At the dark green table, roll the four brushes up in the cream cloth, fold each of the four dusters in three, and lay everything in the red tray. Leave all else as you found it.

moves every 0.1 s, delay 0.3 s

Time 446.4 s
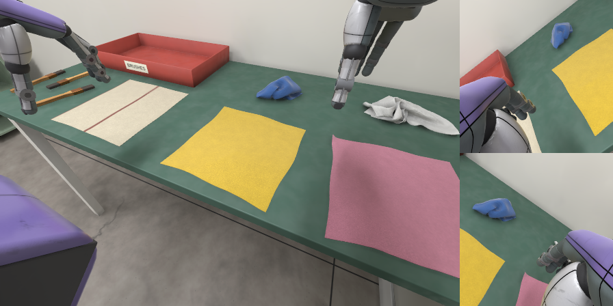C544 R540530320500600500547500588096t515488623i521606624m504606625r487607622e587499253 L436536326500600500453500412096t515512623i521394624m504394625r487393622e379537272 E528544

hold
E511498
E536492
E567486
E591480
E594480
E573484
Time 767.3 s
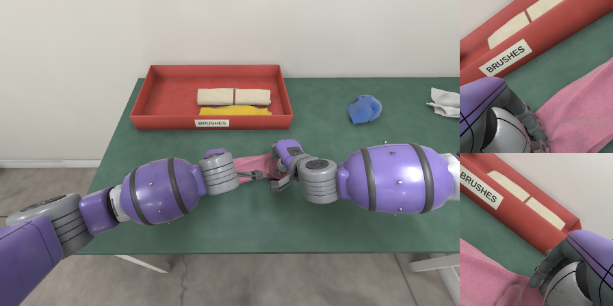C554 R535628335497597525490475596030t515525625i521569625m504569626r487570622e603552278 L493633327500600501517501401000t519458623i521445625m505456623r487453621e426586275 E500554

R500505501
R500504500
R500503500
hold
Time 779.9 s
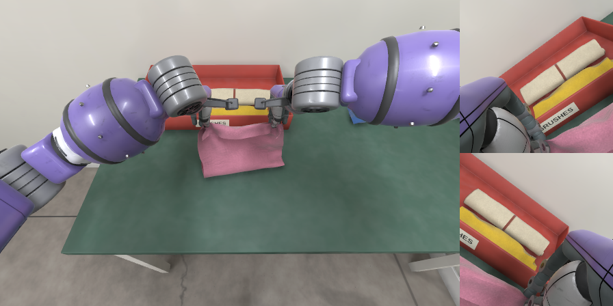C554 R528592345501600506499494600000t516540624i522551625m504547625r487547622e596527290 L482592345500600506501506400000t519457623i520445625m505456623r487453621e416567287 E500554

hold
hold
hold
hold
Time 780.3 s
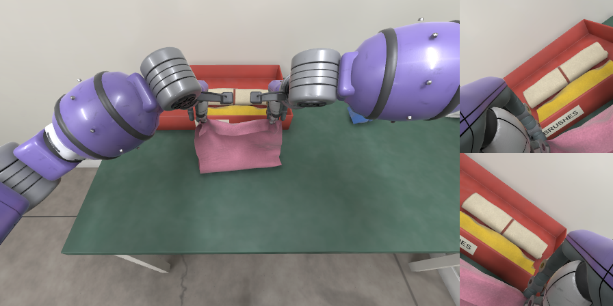C554 R527591346501600506501494600000t516540624i522551625m504547625r487547622e595526291 L481591346500600506500506400000t519457623i520445625m505456623r487453621e416567287 E500554

hold
hold
R500496504501500500500 L500495503
R500491508502500500500 L500490507501500500500e500492506
R500485512502500500500 L500485512502500500500
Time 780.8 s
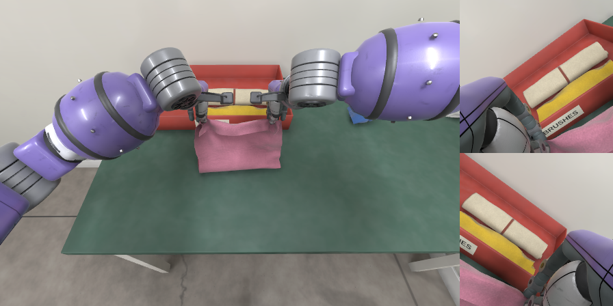C554 R527591346501600506500494600000t516540624i522551625m504547625r487547622e595526291 L481591346500600506500506400000t519457623i520445625m505456623r487453621e416567287 E500554

R500482514502500500500e498489501 L499483515502500500500
R501479516503500500500 L500480517503501500500
R501481516503500500500 L500480517503501500500
R501482517503500501500 L500482516502500500500
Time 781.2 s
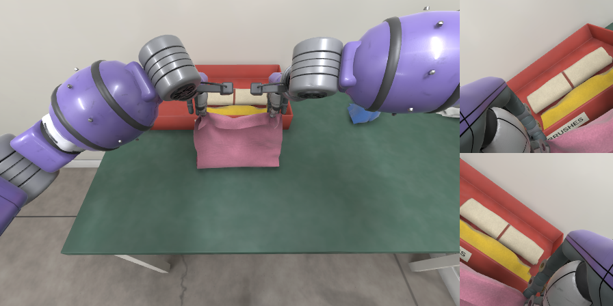C554 R527585350500600509500491600000t516540624i522551625m504547625r487547622e595524291 L481586350500600508500508400000t519457623i520445625m505456623r487453621e417563289 E500554

R501481517503500501500 L499480516503500500500
R500480517503500500500 L499481517503500500500
R500481517503500500500 L500481517
R500482517502500500500 L500482517502500500500
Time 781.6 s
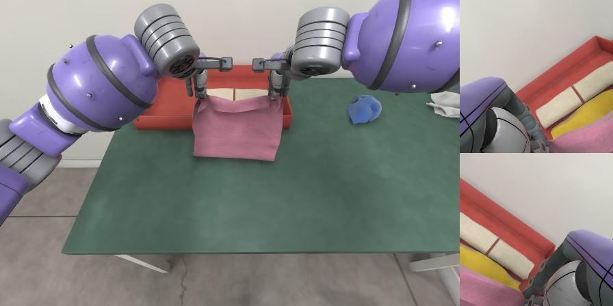C554 R527579356500599512501488599000t516540624i522551625m504547625r487547622e594521291 L481579357500599511499511401000t519457623i520445625m505456623r487453621e418560292 E500554

R501481518502500500500e494490503 L500481518503500500500
R500483516502500500500e494490503 L501483516
R500485514502500500500 L500485515502500500500
R500488511 L500489512
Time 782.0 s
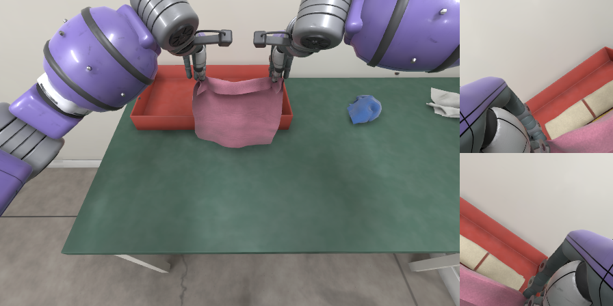C554 R527571364500599515500485599000t516540624i522551625m504547625r487547622e592519292 L481571364500599515499515401000t519457623i520445625m505456623r487453621e421556295 E500554

R500492508501500500500 L500493508
R500496504 L501496504
hold
hold
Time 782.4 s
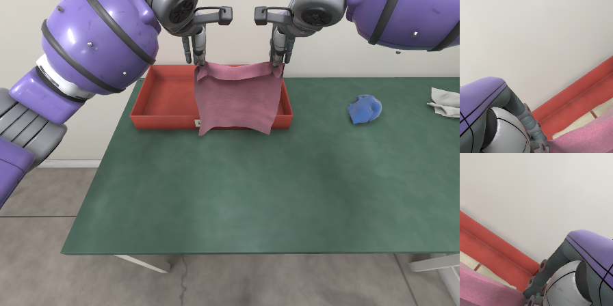C554 R527564369500598517500483598000t516540624i522551625m504547625r487547622e590515293 L481565369500599517499517401000t519457623i520445625m505456623r487453621e423552298 E500554

hold
hold
hold
hold
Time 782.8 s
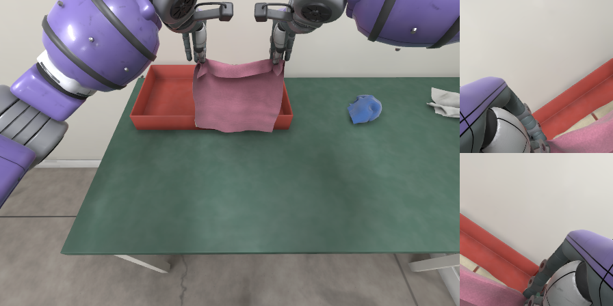C554 R527564370500598518500482598000t516540624i522551625m504547625r487547622e590515293 L482564370500599517499517401000t519457623i520445625m505456623r487453621e424551298 E500554

R500507499 L499506498
R501513497499500500500 L498512496
R501520493498500500500 L498519492499500499500
R501521489497500500500 L499521488498500499500e492509493
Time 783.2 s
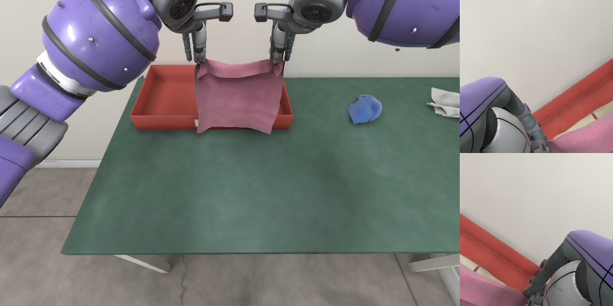C554 R527565369500598518500482598000t516540624i522551625m504547625r487547622e590515293 L481565370500599517499517401000t519457623i520445625m505456623r487453621e424552298 E500554

R501522483497500500500 L499522482497500500500
R500518480497500500500 L499518479497500500500
R499516477497500500500e506503496 L500516477496500500500
R500515476497500500500e507502495 L500515477
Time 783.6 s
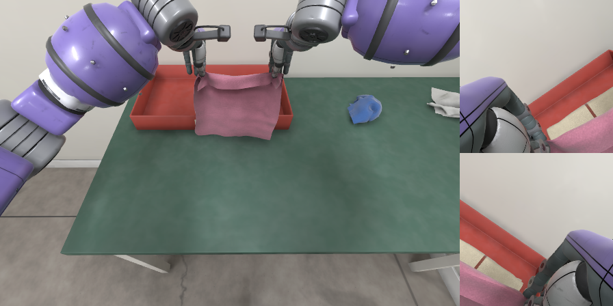C554 R528573365500599514500486599000t516540624i522551625m504547625r487547622e592519293 L481573365500599515499515401000t519457623i520445625m505456623r487453621e421556295 E500554

R500515476497500500500e507503495 L500515477497500500500
R500516477496500500500 L500517477496500500500
R500517478496500500500 L500517478496500500500
R500518479496500500500 L500518479496500500500
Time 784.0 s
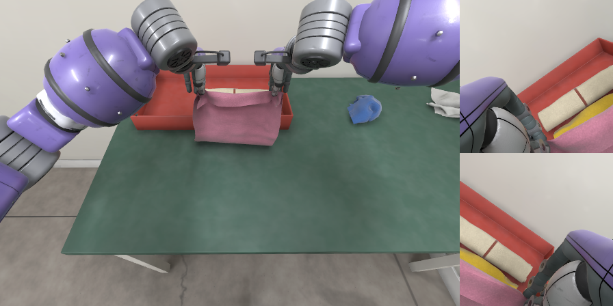C554 R528579356500599511500489599000t516540624i522551625m504547625r487547622e594520292 L481579356500599511500511401000t519457623i520445625m505456623r487453621e418559293 E500554

R499519479496500500500 L501518479496500500500
R500518479496500500500 L500517480496500500500
R500518479496500500500 L500519479496500501500
R500518479496500500500e501506499 L500519479496500501500
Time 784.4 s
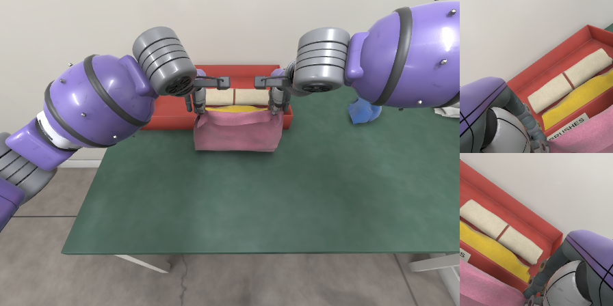C554 R528586347500600506500494600000t516540624i522551625m504547625r487547622e596523290 L481586347501600506500506400000t519457622i520445625m505457623r487453621e416564289 E500554

R500518480497500500500e501505499 L500518480497500500500
R500519479497500500500 L499519479496500500500
R499519479496500500500 L500518479496500500500
R500519479496500500500 L500518480496500500500
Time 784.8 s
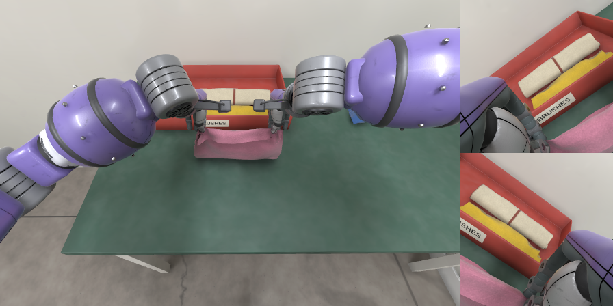C554 R528595337500600500500500600000t516540624i522551625m504547625r487547622e597527289 L481595337500600500500500400000t519457622i520445625m505457623r487453621e414569284 E500554

R500519479496500500500 L500519479496500500500
R500517480497500500500 L500518479497500500500e494506490
R500518479496500500500 L500518478497500500500e494506490
R500518479497500500500 L500518479497500500500e495507490
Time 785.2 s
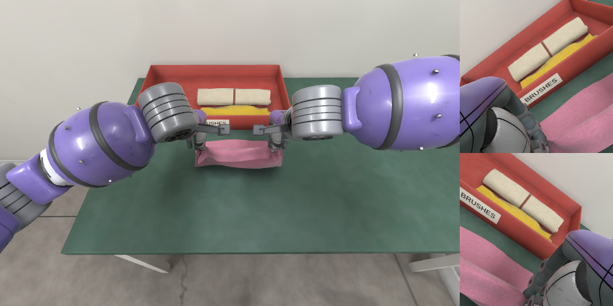C554 R527602329500600495500505600000t516540624i522551625m504547625r487547622e598530288 L480601329500600495500495400000t519457622i520445625m505457623r487453621e412572281 E500554

R500519478496500500500 L500519479496500500500
R500518479497500500500 L500518479496500500500
R500517479497500500500e499508499 L500517479496500500500
R500518478496500500500e498508500 L500518479496500500500
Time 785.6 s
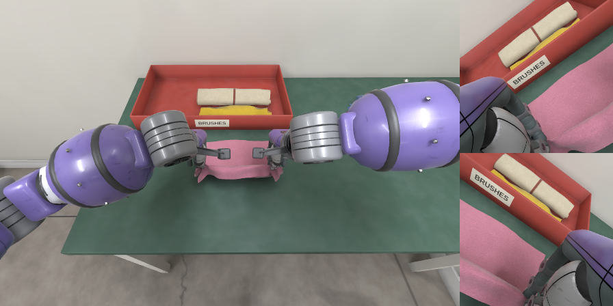C554 R527609320500600491500509600000t516540624i522551625m504547625r487547622e599534287 L481609320500600491500491400000t519457622i520445625m505457623r487453621e410574276 E500554

R499518478496500500500 L500518478496501500500
R500518479496500500500 L500518478496500500500t501469482
R500516479496500500500 L500516479496500500500
R500517478495500500500 L500517478495500500500
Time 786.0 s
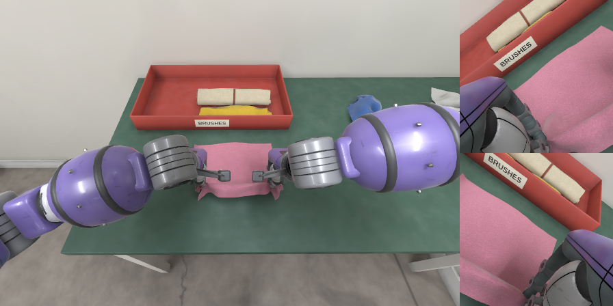C554 R527617310500599485501515599000t516540624i522551626m504547625r487547622e599540287 L481617310500599485500485401000t519456622i520445625m505457623r487453621e409579270 E500554

R500515479495500500500 L500515480495500500500
R500513482495500500500 L500514482495500500500
R500510486496500500500e498503501 L500510486496500500500
R499507490497500500500e497501501 L500507490497500500500
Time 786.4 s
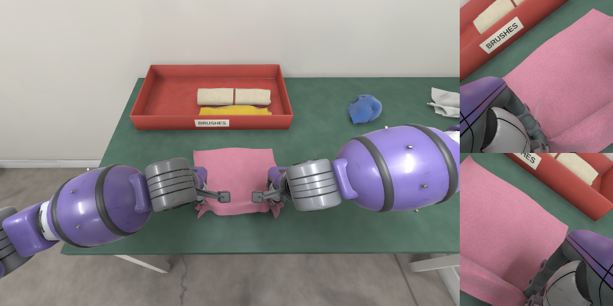C554 R527624301500598479501521598000t516540624i522551626m504547625r487547622e598545286 L481624301500598478500478402000t519456622i520445625m505457623r487453621e408581266 E500554

R499503495e498501501 L500503495
R500501499
hold
hold
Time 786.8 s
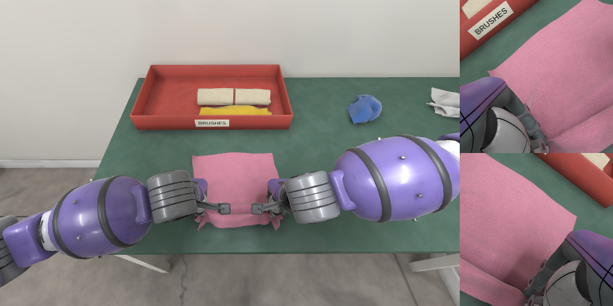C554 R527627296500597475501525597000t516540624i522551626m504547625r487547622e598546286 L481627297500597475500475403000t519456622i520445625m505457623r487453621e408583264 E500554

hold
R500501500502500500500 L499502500502500500500
R500503499504500500500 L499503499504500500500
R501505498507500500500 L499505498507500500500
R501506498509500500500 L500505499509500500500
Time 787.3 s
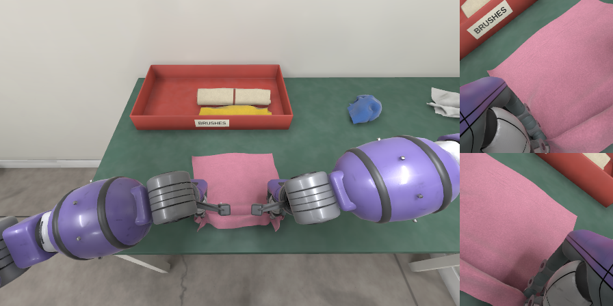C554 R527627296500597474501526597000t516540624i522551626m504547625r487547622e598546286 L481627296500597475500475403000t519456622i520445625m505457623r487453621e408583264 E500554

R501506498509500499500 L499506499509500500500e496500493
R500506498509500500500 L500506498509501500500
R500506499509499500500 L499506498509500500500
R501506498508500500500 L499505498508500500500
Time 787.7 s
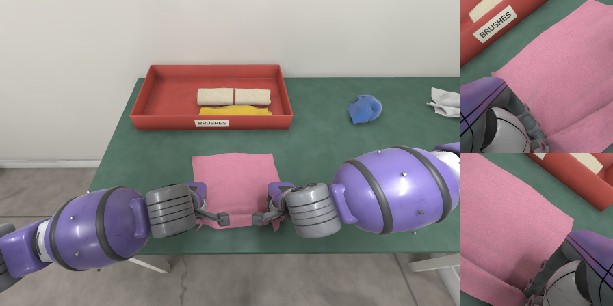C554 R528629296500599485501515599000t516540624i522551626m504547625r487547622e598550284 L480629296500599485500485401000t519456622i520445625m505457623r487453621e406583260 E500554

R501504498506500500500 L499504499506500500500
R501502499504500500500 L500503499504500500500
hold
R501501500501500500500 L500501500501500500500
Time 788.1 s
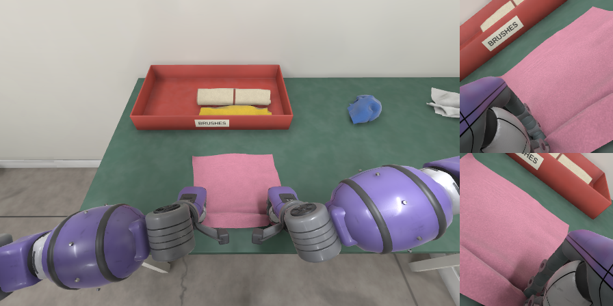C554 R528632296500600496500504600000t516540624i522551626m504547625r487547622e597554283 L480632296500600496500496400000t519456622i519445625m505457623r487453621e405584258 E500554

hold
R500501500
hold
hold
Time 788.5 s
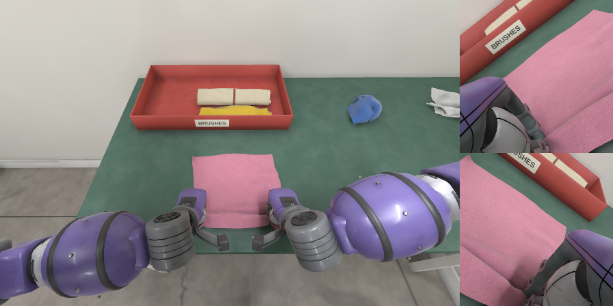C554 R528632296500600500500500600000t516540624i522551625m504547625r487547622e597555282 L480632296500600500500500400000t519456622i519445625m505457623r487453621e405585256 E500554

hold
L499500501
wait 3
Rt504532484i497481491m501492495r500503500 L500500499t500474486i500518492m500504497r500497501
R501501499t501511495i499499498m500507499r499511501 Lt498494497i501503498m499490502r499488501
Rt499485501i499521502m500520501r499523502 L500500498t496519502i501486500m500472504r498471502
R500501499t499475501i499521500m500524501r500522500 Lt495529503i502484501m500470504r499472501
R500500499t499474501i499520499m501517500r501514499 L500500499t496530502i502480501m499480500r501484499
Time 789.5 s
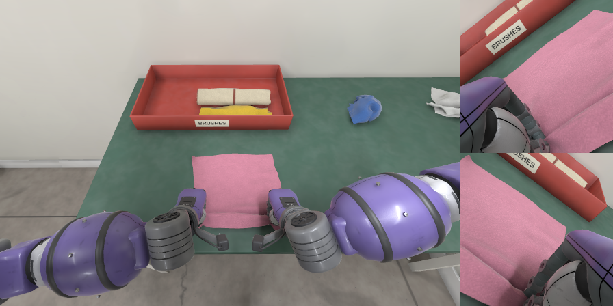C554 R528632296500600500500500600000t516540624i522551626m503547625r487549622e597556282 L480632296500600500500500400000t519456622i518444625m506456623r487451622e405584256 E500554

R500500498t500487500i500511499m501513500r501509498 L500501499t498521499i501489500m499489498r502494498
Rr501506499 L500501498t499508499
Ri500502500m500504500 L500500498t500499500
R500500499r500502500 Lt500495500
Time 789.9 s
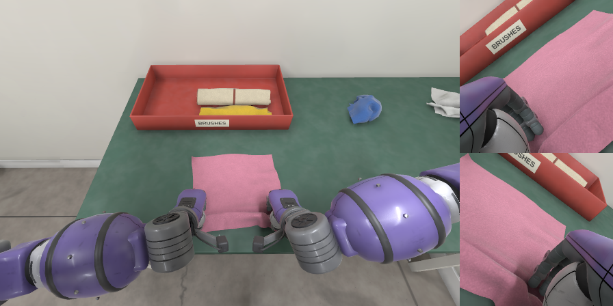C554 R528632295500600500500500600041t515517624i521574625m504572625r487573622e597556282 L480632295500600500500500400043t515484625i521425626m505427626r487423623e405585256 E500554

R500500498 L500500499t501493500i500503500m500501500r500505500
L500500498t501488499i500507499m500504500r500506500
R500500498 Lt501486498i500509499m500505499
L500500498t501491499m500505500r500504500
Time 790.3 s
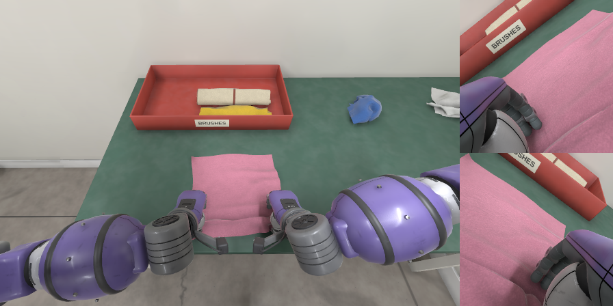C554 R528632295500600500500500600047t515516624i521578625m504577625r488578622e597556282 L480632295500600500500500400048t515485624i521422625m504422625r487422622e405585255 E500554

Lt500498500r500505500
R500500499 L500500499m500503501r500505500
L500500499t499503501i500500501r500504500
R500501498 L500500498r500503500
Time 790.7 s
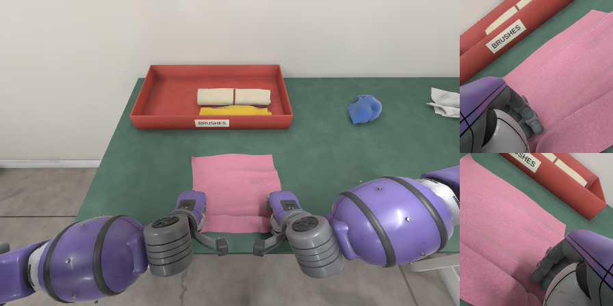C554 R528632294500600500500500600047t515516624i521578625m504577625r488578622e597556282 L480632294500600500500500400028t516472622i521431624m504427624r487428622e405585255 E500554

Lm500501500r500503500
L500500499m500502500
Lr500502500
hold
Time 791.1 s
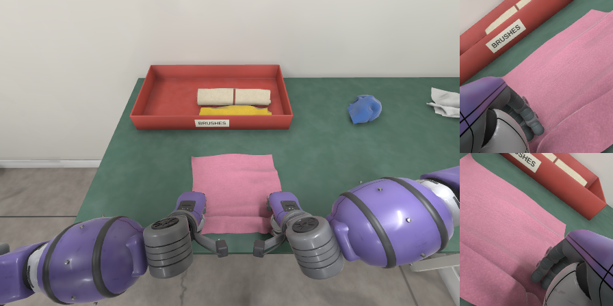C554 R528633293500600500500500600047t515516624i521578625m504577625r488578622e597557281 L480632294500600500500500400029t515475624i521432625m504430625r487434622e404585255 E500554

Li500501500
R500499500e498498503 L500499500t500501501
R500493500500501500500e498495504 L500494500
R499487500 L500488501500500501500r500501500
R500480502 L500481503t500499500m500501500
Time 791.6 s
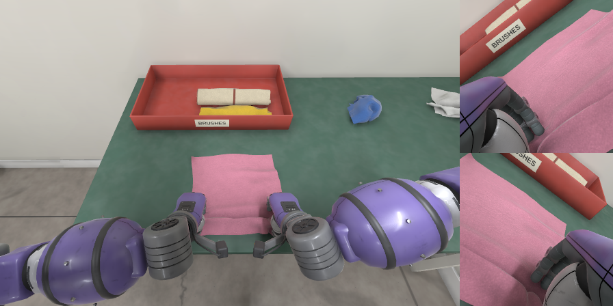C554 R528633293500600500500500600047t515516624i521578625m504577625r488578622e597557281 L480632293500600500500500400028t515475624i521432625m504432625r488437622e404585255 E500554

R500476505501499500500 L501477505500499500500t500504500i500494500m500494500r500489500e503497511
R500475510 L501475509500498500500t500508500i500490500m500490500r500486500e504496514
R500477515500498500500 L501477512500498500500e505496514
R501481518 L501481514r500494500e505497513
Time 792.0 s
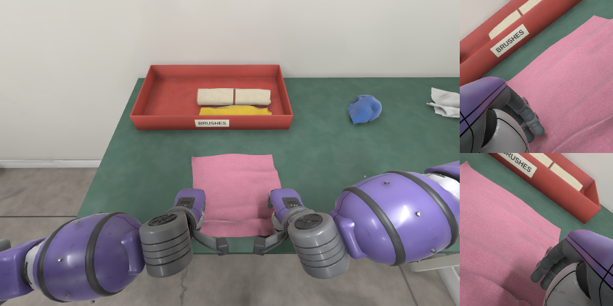C554 R528626294500600500501500600047t515516624i521578625m504577625r488578622e598554283 L480626294499600500500500400029t515476625i521432625m504432625r488437622e405584256 E500554

R501484517500498500500 L501485514500499500500e505497512
R500489514 L501489511
R500493510 L500492509500499500500
R501497505
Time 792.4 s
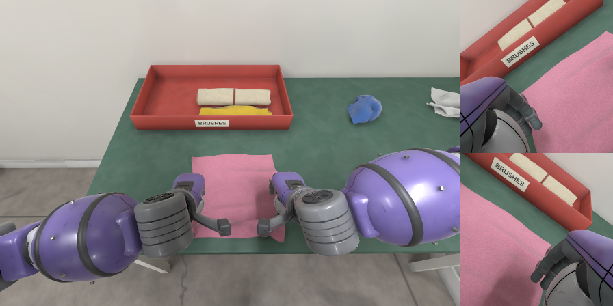C554 R528617300500600500499500600047t515516624i521578625m504577625r488578622e600547283 L480617299500600500502500400046t515483625i521423625m504422625r487423622e406583262 E500554

hold
hold
hold
R499504499t500506500i500494500m500494500r500494500 L500503499t500493500i500505500m500505500r500506500
